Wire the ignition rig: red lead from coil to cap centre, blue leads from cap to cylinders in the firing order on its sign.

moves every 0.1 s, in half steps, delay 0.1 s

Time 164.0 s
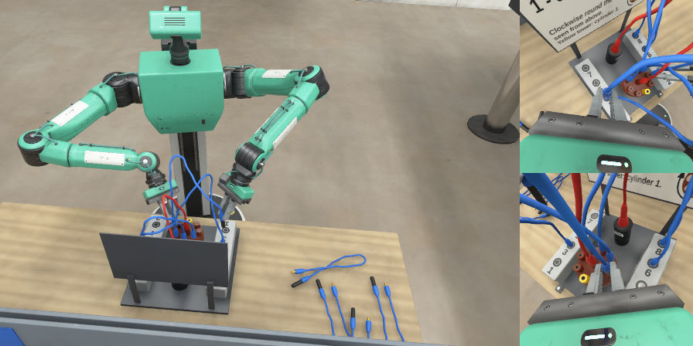C541 R436764488541571443419500441015e322718525 L480746472463587467433500574015e551672564

R500498502 L501580426491474507500e470566448
L490570430492478503500e458556449
L477554437494486501500e448548449
L468542444496490502500
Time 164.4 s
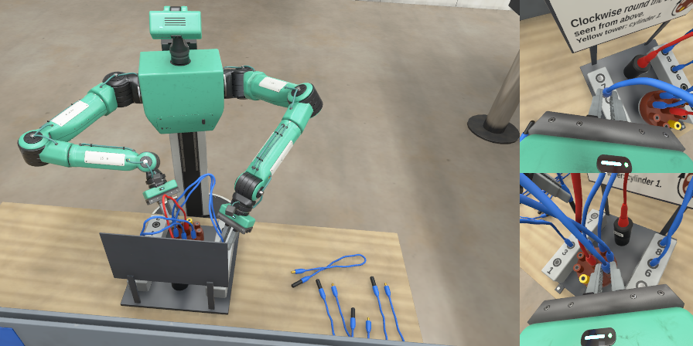C541 R436764487541571443419500441015e322718525 L481763456466583456420500560015e544683555

L471528456
L479518471498496502500
L490508487
hold
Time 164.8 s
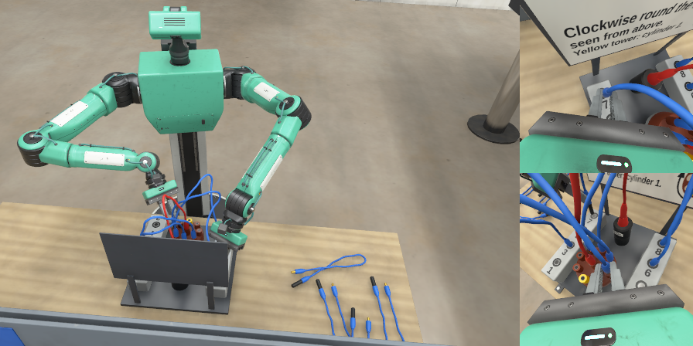C541 R436764487541571443419500441015e322718525 L475771446468582453417500556015e536690548

hold
hold
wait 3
L500496502
L498496502
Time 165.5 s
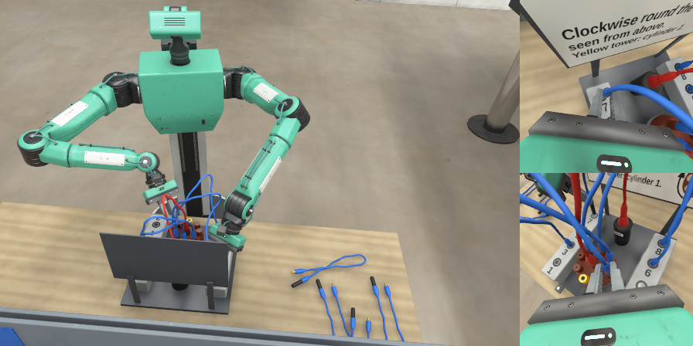C541 R436764487541571443419500441015e322718525 L475771445468582452417500556014e535691547

hold
hold
hold
R499504506 L508508503498500498500
R499512508498500498500 L514516504
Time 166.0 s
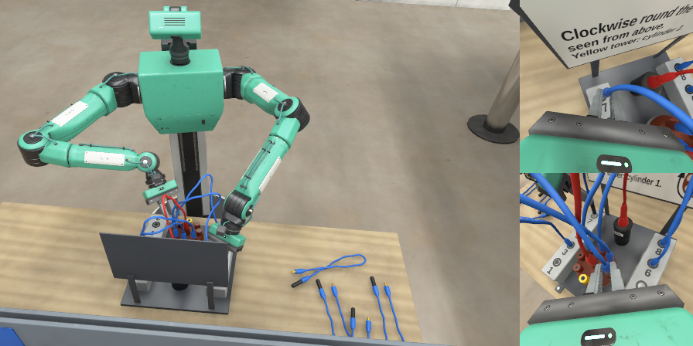C541 R436764488541571443419500441015e322718525 L475771445468582452417500556014e535691547

R500512504 L510516501498500500500
R502508500 L502510500
R502508500 L498510500
R500510502 L500510502
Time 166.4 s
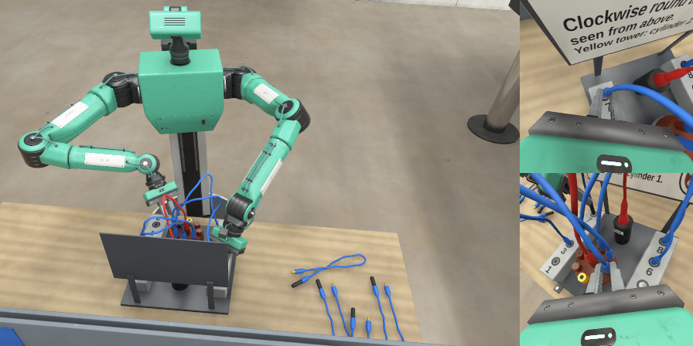C541 R436766488542570442419500441015e321720525 L476774445468581451417501556014e536693547

R500506502
hold
hold
R500510502 L500506502
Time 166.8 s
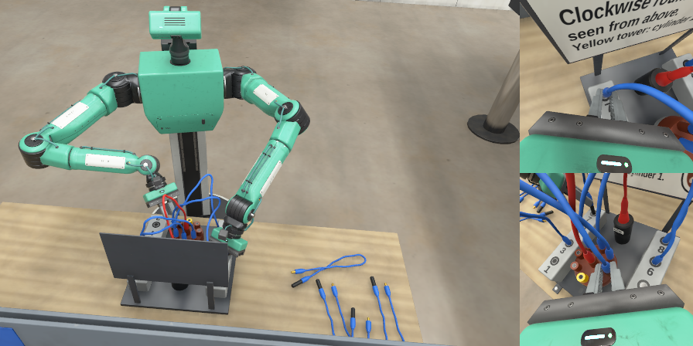C541 R436767488542570442419500441015e321721525 L476776445468581451417501556015e535694547

R500516504 L500514502
R500524502 L500522502
R500528504e504510498 L500528502e487516490
R500534504 L500534504e487518490
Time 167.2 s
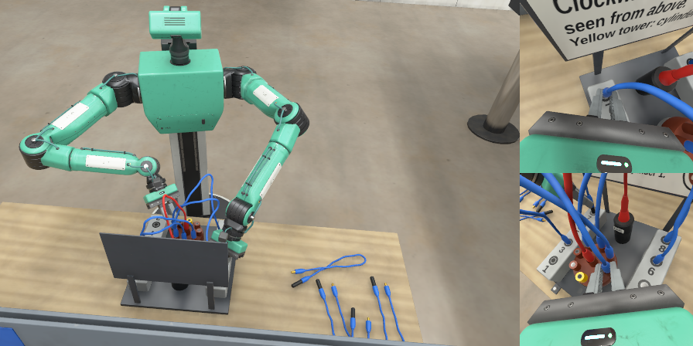C541 R436769488543569441419500441015e321722526 L476779445468581451417501556015e535696546

R500540504 L502542502e489526491
R500538502 L502540502e493528493
R502538500 L502548502e493532493
R502538498 L502556502e489532491
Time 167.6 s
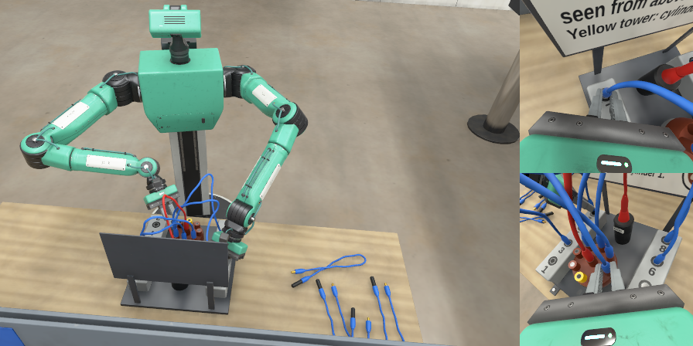C541 R436770488543567440419500441015e321723526 L476782445467580449417502556015e534697545

R502536498 L502552502e491528493
R500522500 L500542502e491524493
R500508502 L500536500e491522493
R500502502 L498536498506498497500e485520490
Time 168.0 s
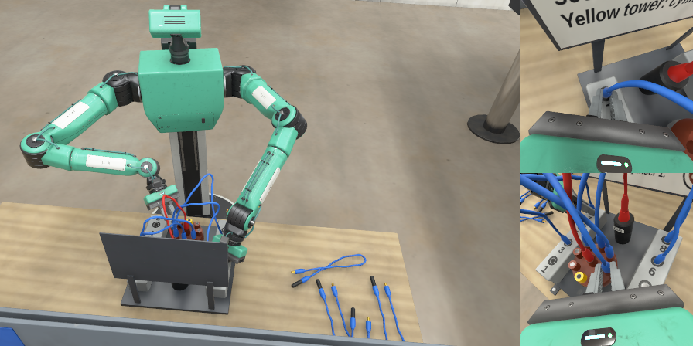C541 R436770488543568441419500441015e322722525 L476785445467580449417501556015e534700545

R500498504 L498532498
L500518500
L502502502
L502496502
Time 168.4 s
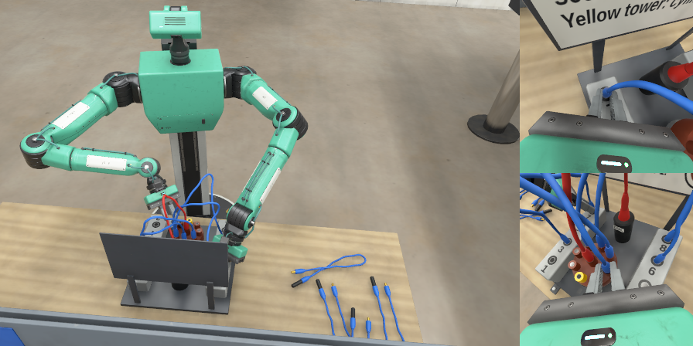C541 R436770488542570442419500441015e322722525 L476785445467580450417501556015e534700545

L502492502
hold
L500492502
hold
hold
